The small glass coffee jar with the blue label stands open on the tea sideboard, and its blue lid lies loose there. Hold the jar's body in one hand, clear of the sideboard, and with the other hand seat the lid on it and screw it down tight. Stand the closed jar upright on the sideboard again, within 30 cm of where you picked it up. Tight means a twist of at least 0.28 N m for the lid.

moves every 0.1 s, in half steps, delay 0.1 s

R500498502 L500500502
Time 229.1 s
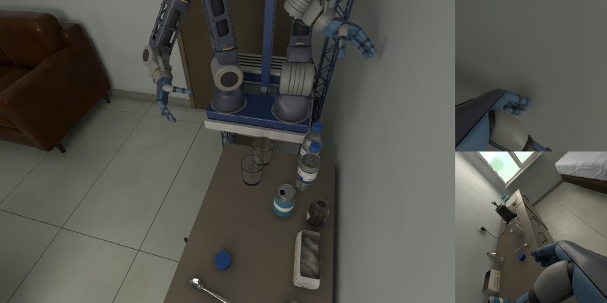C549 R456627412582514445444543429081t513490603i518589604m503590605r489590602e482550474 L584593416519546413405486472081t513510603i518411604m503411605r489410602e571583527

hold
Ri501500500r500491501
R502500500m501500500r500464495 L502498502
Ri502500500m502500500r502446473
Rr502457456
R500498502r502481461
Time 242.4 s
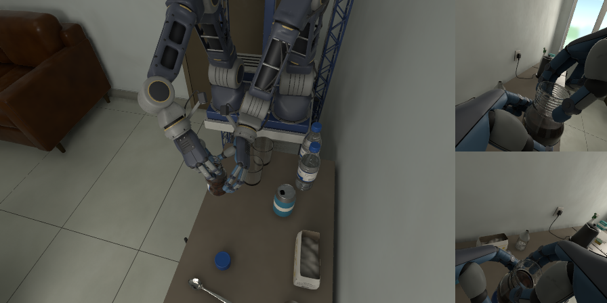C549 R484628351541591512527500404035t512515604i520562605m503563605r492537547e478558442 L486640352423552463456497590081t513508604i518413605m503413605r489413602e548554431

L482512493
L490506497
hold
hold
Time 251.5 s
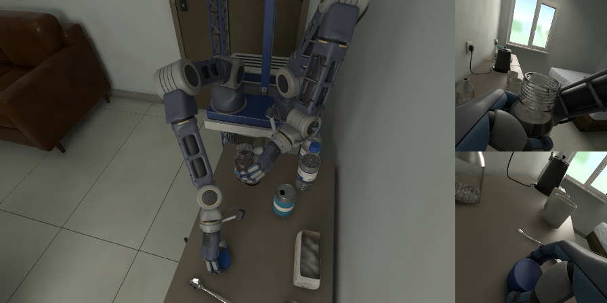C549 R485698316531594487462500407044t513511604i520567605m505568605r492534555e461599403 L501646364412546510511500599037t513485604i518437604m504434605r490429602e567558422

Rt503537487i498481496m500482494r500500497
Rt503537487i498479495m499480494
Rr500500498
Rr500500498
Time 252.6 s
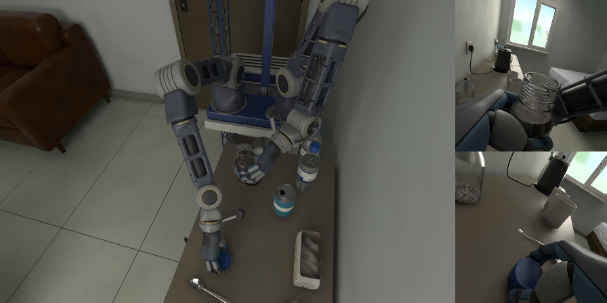C549 R485698316531594488462500408040t512514604i520566605m504568605r492534549e461599403 L501646364412546510511500599037t513485604i518437604m504434605r490429602e567558422

R493442510500480500500
R483428519498464500500r500501499
R478422529498452500500
R478426535500448500500
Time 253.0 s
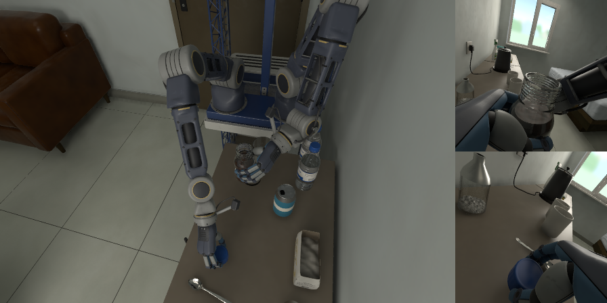C549 R483685318533594493479499402040t512514604i520566605m504568605r492535548e466587409 L501646364412546510511500599037t513485604i518437605m504434605r490429602e567558422

R481430541500446500500 L500498502
R483434547502446500500
R485436549502446500500
R487436549500446500500
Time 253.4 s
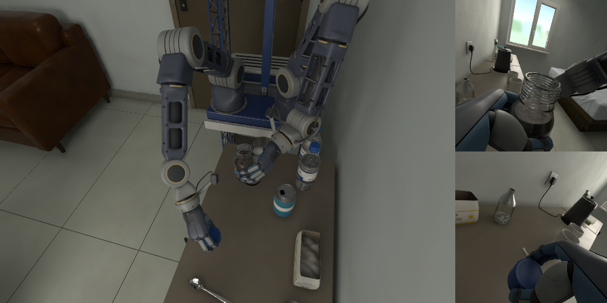C549 R480672326533594504514500401040t512514604i520566605m504568605r492536547e466581414 L501646364412546510511500599037t513485604i518437605m504434605r490429602e568558422

R487434547500446500500
R489430547502446500500
R493426548502446502500
R497420546502446504500
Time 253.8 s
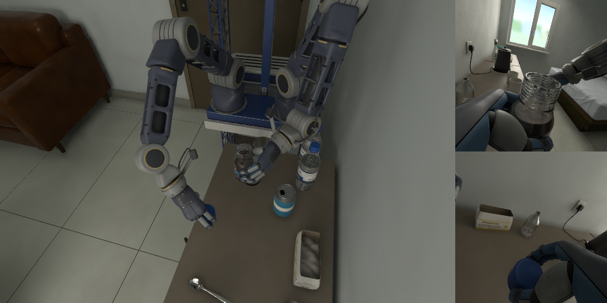C549 R476658336528595517552500415040t512514604i520566605m504568605r492536547e463577419 L501646364412546510511500599037t513485604i518437605m504434605r490429602e567558422

R503412542500446506500
R508406539500446508500
R514398537501448510500
R518394533501450512500 L500496502500502500500
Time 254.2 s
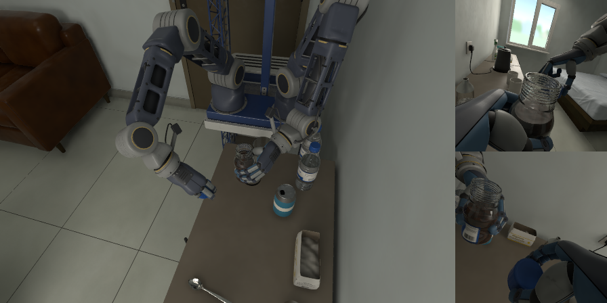C549 R476638346512596526584504446040t512514604i520566605m504568605r492536547e465573423 L501646364412546510511500599037t513485604i518437605m504434605r490429602e567558422

R520394533501452512500 L488492503500508500500
R520396533499454512500 L472488502500516500500
R522406535499452514500 L456484501500524500500
R522424539499452514500 L446480503500530502500
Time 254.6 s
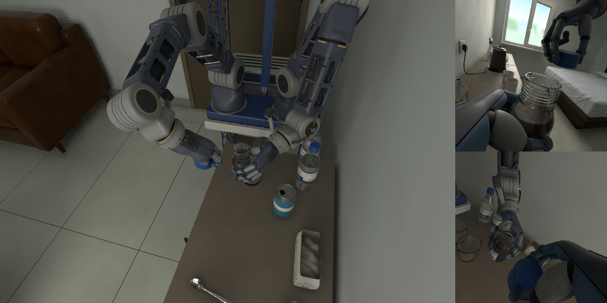C549 R480615353493596527597513478040t512514604i520566605m504568605r492536547e471571423 L497644364413546517519500598037t513485604i518437605m504434605r490429602e568559420

R525464544501454512500 L442478502500532502500
R525500546501460512500 L444478503500530500500
R522518539500470508500 L452480501498526500500
R514516531500478506500 L464484502498520502500
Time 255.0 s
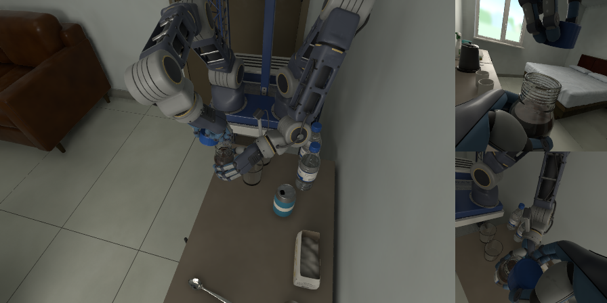C549 R484610362476595522597522510040t512514604i520566605m504568605r492536547e476567427 L485640365419545537541500591037t513485604i518437605m504434605r490429602e567562414

R507510516 L480490503500512502500
L494494504500504500500
R502498502500500500500t503537486i498479495m501480494r499501499
L502498502t504465489i499519496
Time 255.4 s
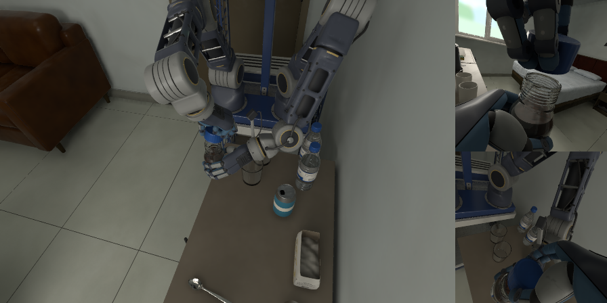C549 R486612364473594520596524517040t512514604i520566605m504568605r492536547e476566428 L481639365421545542548501588037t513485604i518437605m504434605r490429602e567563412

R500500504
R498508506496500498500
R497516510494500496500
R498518508
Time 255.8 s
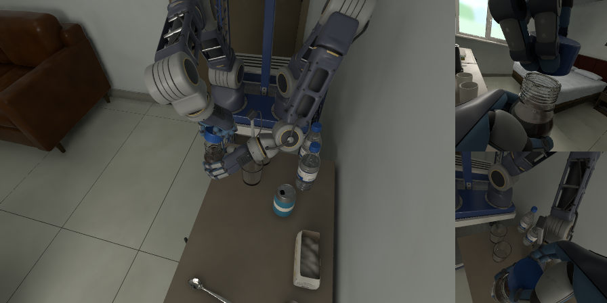C549 R485613365474595519596523517040t512514604i520566605m506568605r491536546e476565430 L481639365421545542548501588037t513485604i518437605m503435605r490429602e567563412

R500516504
R500512500
R496508498
R492504498500500498500
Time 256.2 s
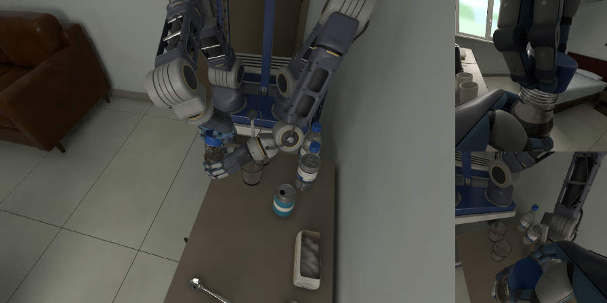C549 R485617365475595518596523516040t512514604i520566605m506568605r491536546e476565430 L481639365421545542548501588037t513485604i518437605m503435605r490429602e567563412

R490502495502500496500
R490500495509500487500
R492500498513500477500
R492502500516498473500
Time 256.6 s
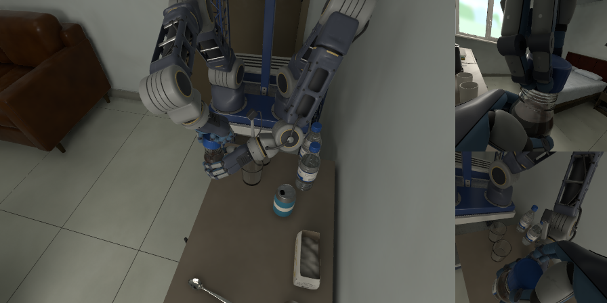C549 R484617364479596521597518517040t512514604i521566605m506568605r491536546e474567428 L481639365421545542548501588037t514485604i518437605m503435605r490430602e567563412

R496502500516498475500
R500502502511500485500t505537486
R502504504
R504504504
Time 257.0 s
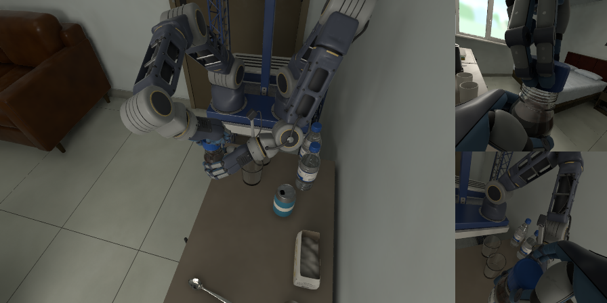C549 R483618364495595531598499518040t512514604i521566605m506568605r491536546e469572422 L481639365421545542548501588037t514485604i518437605m503435605r490430602e567563413

R504504504
Lt501465488r501507499
hold
hold
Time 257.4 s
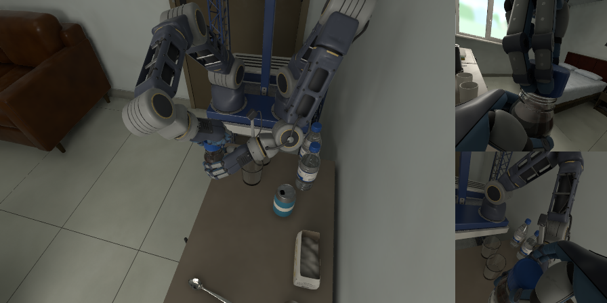C549 R483619364495595531598499518040t512514604i521566605m506568605r491536546e469572422 L481639365421545542548501588037t513485604i518437605m503435605r490430602e567563412

R500506502
R500512502
R500512502t506537486i497479495
R502510502
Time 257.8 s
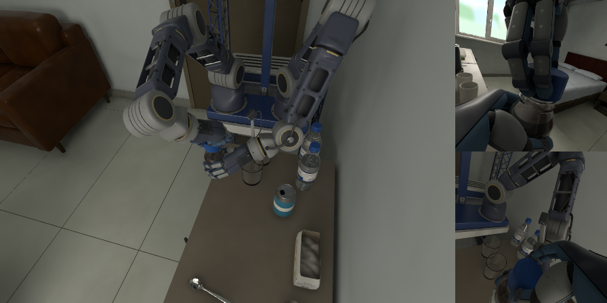C549 R483621364495595531598499518040t512514604i521566605m506568605r491536546e468572422 L481639365421545542548501588037t513485604i518437605m503435605r490429601e567563412

R502506502
R500502502500504498500e506498498
R500500502500520498500e503488512 L500496502500492500500
R500500502500540500500 L500496502500484500500
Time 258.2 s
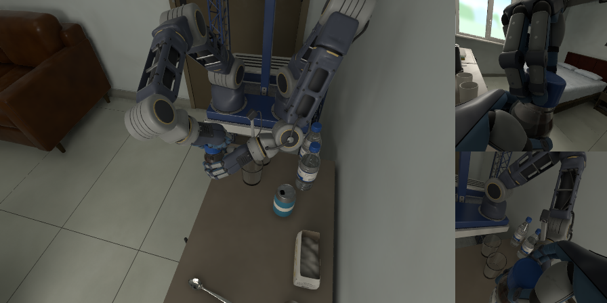C549 R484622364496595531598498517040t514514604i520566605m506567605r491536546e469572422 L481639365421545542548501588037t512485604i518437605m503435605r490429601e567563412

R498500504500558500500 L500496502500480500500
R498500504500568498500 L500496502500478500500t505466489
R498500504500574498500 L500496502498474500500
R500500504502576498500 L500496502498472500500
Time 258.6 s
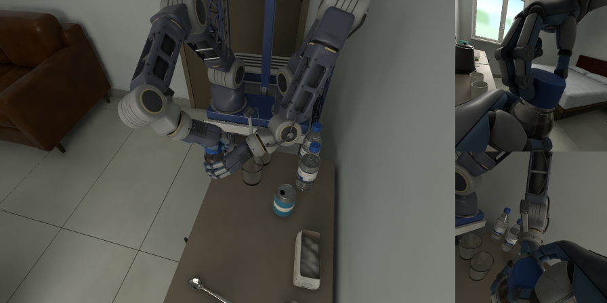C549 R484622364511595530596498472040t514514604i520566605m506567605r491536546e470563434 L481639365415545529533501594037t512485604i518437605m503435605r490429601e564559417

R500500504502576498500 L500496502500472500500
R500500504500576500500 L500496502500474500500
R500500506500576500500 L500496502500474500500
R500500506500576498500 L502496502500472500500
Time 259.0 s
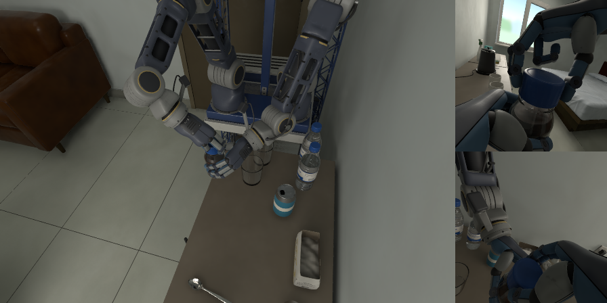C549 R484622364526594520566498425040t514514604i520566605m506567605r491536546e477555449 L481639364411545512514501599037t512485604i518437605m503435605r490429601e559557423

R502500504500576498500t503538486m499481494 L502496500498472500500
R502500504500576500500 L500496500498472500500
R502500504500576500500 L500496502500472500500
R502500504500574500500 L500496502500474500500
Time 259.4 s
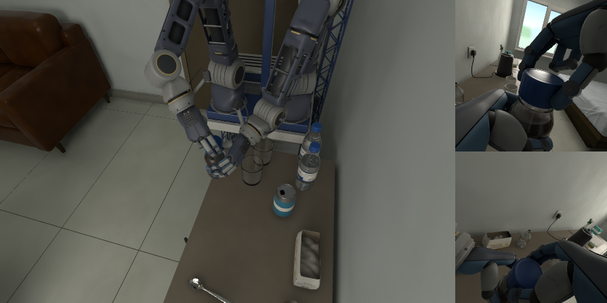C549 R484622364534594503514498401040t513514604i520566605m506567605r491536546e486551462 L481639363411544493493502600037t512485604i518437605m503435605r490429601e553555427

R502500504502566500500 L502496502500476500500
R502500504502558500500 L502496502500478500500
R502500502500550500500 L502496500500482500500
R504500502500544500500 L502496500498484500500
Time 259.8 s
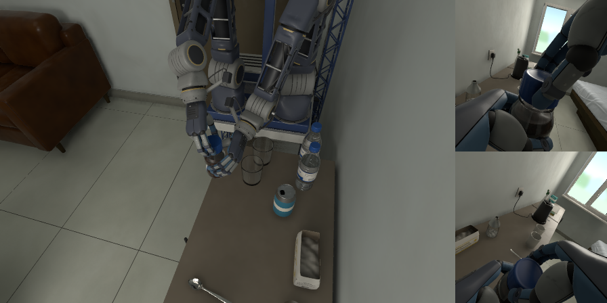C549 R484623364532594490472499404040t513514604i520566605m506567605r491536546e490550469 L481639363413544480478502598037t512485604i518437605m503435605r490429601e551554429

R504500502500540498500 L502496502498486500500
R502500502500538498500 L500496502500486500500
R502500502500540500500 L500496502500486500500
R502500502502542500500 L500496502500486500500
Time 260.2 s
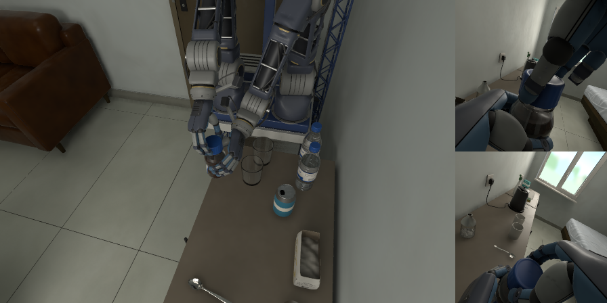C549 R484622364528594479442499419040t513514604i520566605m506567605r491536546e493550472 L481639363416544469466502594037t512485604i518437605m503435605r490429601e548554430

R502500502502544498500 L500498502500484500500
R502500502502552498500 L500498502500482500500
R502500502500560500500 L500496502500480500500
R502498502500568500500 L500496502500476500500
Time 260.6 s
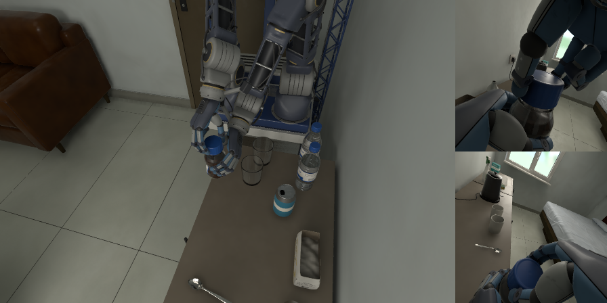C549 R484623364521594473421500439040t513514604i520566605m506568605r491536546e494550470 L481639362419543460457502590037t513485604i518437605m503435605r490429601e546555430

R502500502500574498500 L500496502500474500500
R502500500500576498500 L502498502500474498500
R502500500502576498500 L502498502498474498500
R502500502502574498500e479522419 L502498502500474500500
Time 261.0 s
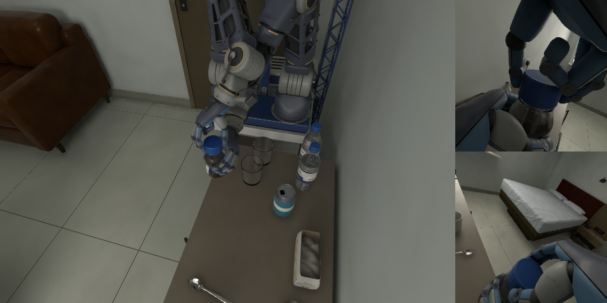C549 R484622364503594465400501493040t511514604i520566605m506568605r491536546e490552456 L482639362429543445439502579037t513485604i518437605m503435605r490429601e541556429

R502500502502566500500 L502498502500476500500t505465488r499507500
R500500502502558500500 L502496502500480500500
R500500502502554500500 L502496502500482500500
R500500502500550500500t517537487i497481496m497478493 L502496500500482500500
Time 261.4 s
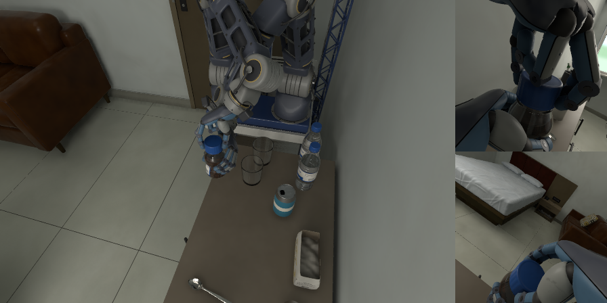C549 R484623363489594468407502537039t501515603i521564605m507569606r491536546e488557443 L482639362438543434428502569037t512485604i518438605m503435605r489429602e537557428

R500500502500544500500t520537487 L502496500500482500500
R500500504502532500500t523537486m497477492 L502496500500486500500
R500500504502518502500
Rt526537486i496482495 L502496502500494498500t509466489i499516496r500507499
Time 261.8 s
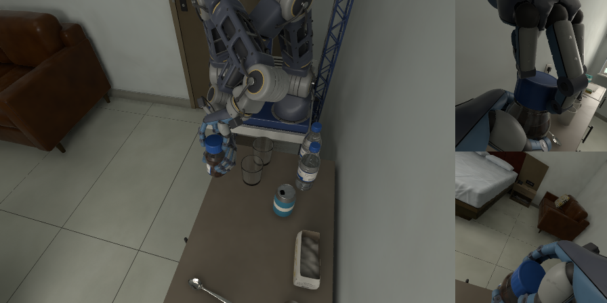C549 R484622364482594472420502559038t500516602i521563606m507569606r491536546e488559437 L482639361443543429422501563033t510484603i518439604m503438604r489431602e535558427

R498502502 L504496502
Rt523537486m497478493
Rt513519497i498491498m498489497 Lm500506498r500506499
Rt499500500i501500500m500501500
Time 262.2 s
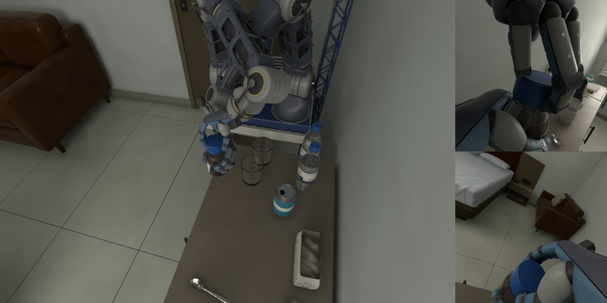C549 R484622364482594472420502560039t502515603i521564606m507569606r491536546e488559437 L482639361444543429422502563031t511483603i518440604m503440604r489432602e535558427

R498500502t499498500i500503500m501503500
Rt501497500i500505500m500505500
Rt506489501i499513500m500511500r500499502
Rt510483501i499515500m499513500r500499504
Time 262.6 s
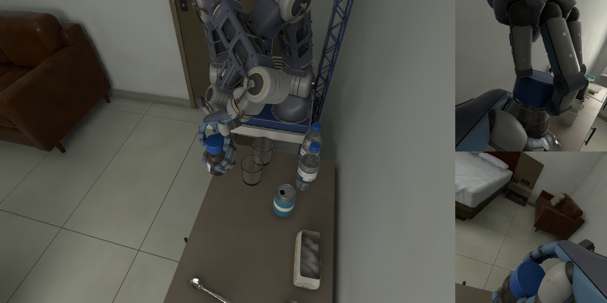C549 R484623364481594473421502561046t499511602i521566606m507572606r491536546e488560436 L482639361445543428421502562031t514483603i517440603m503440604r489433601e535558427

Rt512484500m499507499
Rt509494500i499505499m499500499r501499505
Rt505502501r501499504 Lt503468490r501506499
Rm499499500r500499504
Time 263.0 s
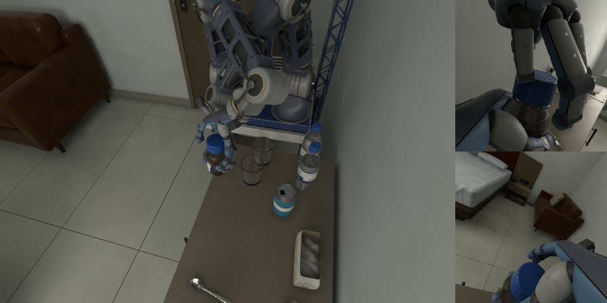C549 R484623364481594473421501561073t512495603i520580605m506581605r491535552e488560436 L482639361445543428421502561031t515483603i517440603m503440604r489433601e535558427

Rr500499503
hold
R500490502i500499500
R500476500
